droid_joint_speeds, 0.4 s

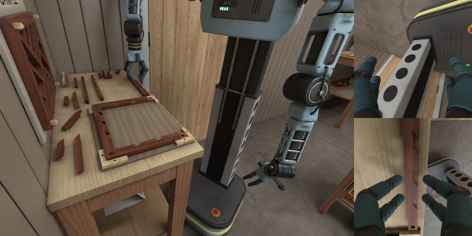R joints 8 119 -71 132 -112 26 58, 182 -439 920, 0 1 -100, -91 41 1, 31, tips 19 -24 131, 19 23 131, -19 24 131, -19 -24 131. L joints 4 9 -42 6 -107 47 -48, 26 232 562, -51 -32 -80, 84 -37 -39, 112, tips 19 66 131, 19 -66 131, -19 -66 131, -19 66 131. Torso joints 822. Base. Camera 760 237 1220, -70 -49 -52, -60 80 6

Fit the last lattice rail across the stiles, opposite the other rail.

[0.01, -0.22, -0.07, -0.14, -0.25, 0.03, 0.17, 0.72, 0.000, 0.000, 0.000, 0.000, 0.000, 0.000, 0.000, 0.000, 0.000, 0.000, 0.000, 0.000, 0.00, 0.00, 0.00, 0.01, 0.00, 0.00, 0.01, 0.00, 0.000, 0.000, 0.000, 0.000, 0.000, 0.000, 0.000, 0.000, 0.000, 0.000, 0.000, 0.000, 0.000, 0.000, 0.000, 0.000]
